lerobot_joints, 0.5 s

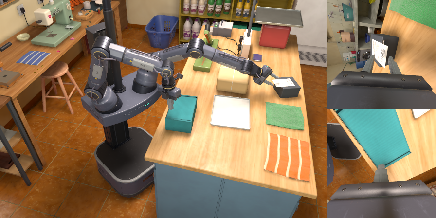R joints -35 34 -1 87 -21 67 -56, 462 2 991, 10 1 -99, 98 15 11, 0. L joints 11 57 -45 51 -22 15 -41, 677 663 945, 52 69 -50, -30 -40 -87, 40. Torso joints 457. Base. Camera 1273 -768 1938, -57 50 -65, 67 74 -2
{"right_j1.pos": -34.8, "right_j2.pos": 33.5, "right_j3.pos": -0.5, "right_j4.pos": 86.7, "right_j5.pos": -20.7, "right_j6.pos": 67.1, "right_j7.pos": -55.9, "right_grip.pos": 0, "left_j1.pos": 10.9, "left_j2.pos": 56.5, "left_j3.pos": -45.4, "left_j4.pos": 50.8, "left_j5.pos": -22.2, "left_j6.pos": 14.6, "left_j7.pos": -40.9, "left_grip.pos": 37, "t1.pos": 457.0, "forward.pos": 0.0, "left.pos": 0.0, "turn_left.pos": 0.0}

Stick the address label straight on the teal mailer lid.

{"right_j1.pos": -34.8, "right_j2.pos": 33.5, "right_j3.pos": -0.5, "right_j4.pos": 86.7, "right_j5.pos": -20.7, "right_j6.pos": 67.1, "right_j7.pos": -55.9, "right_grip.pos": 0, "left_j1.pos": 13.7, "left_j2.pos": 57.8, "left_j3.pos": -42.7, "left_j4.pos": 46.1, "left_j5.pos": -21.8, "left_j6.pos": 16.7, "left_j7.pos": -42.7, "left_grip.pos": 29, "t1.pos": 457.0, "forward.pos": 0.1, "left.pos": 0.0, "turn_left.pos": 0.0}
